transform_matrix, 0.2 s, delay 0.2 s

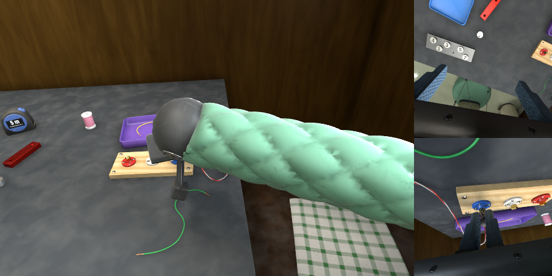R 781 -348 42, 70 7 -71, -10 100 0, 10. L 779 23 308, 0 0 -100, 0 -100 0, 110. Camera 310 -350 394, 82 -11 -56, -17 -98 -5
right matrix: -0.705 -0.096 0.703 0.781 -0.066 0.995 0.070 -0.348 -0.707 0.003 -0.708 0.042; gripper: 0.010
left matrix: 1.000 0.001 -0.002 0.779 0.001 -1.000 0.002 0.023 -0.002 -0.002 -1.000 0.308; gripper: 0.110

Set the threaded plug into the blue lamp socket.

right matrix: -0.704 -0.096 0.703 0.781 -0.065 0.995 0.070 -0.348 -0.707 0.003 -0.707 0.041; gripper: 0.000
left matrix: 1.000 0.002 -0.002 0.779 0.002 -1.000 0.002 0.023 -0.002 -0.002 -1.000 0.308
